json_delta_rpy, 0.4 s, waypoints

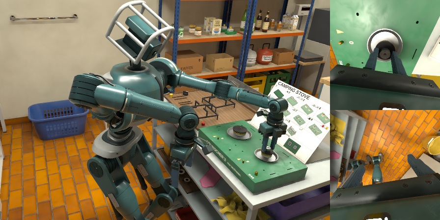R 389 -304 1036, 0 0 -100, 0 -100 0, 110. L 617 169 936, 0 0 -100, 73 68 0, 33. Base. Camera 653 -1040 1662, -37 81 -45, 90 44 4

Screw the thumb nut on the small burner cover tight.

{"right": {"position": {"x": 0.1, "y": -0.1, "z": 0.1}}, "left": {"position": {"x": -0.3, "y": 0.6, "z": -1.1}, "rotation": {"roll": -0.1, "pitch": 0.4, "yaw": -0.3}, "grip": 0.00}, "base": {"forward": -0.5, "left": 0.4, "turn_left": 0.0}}
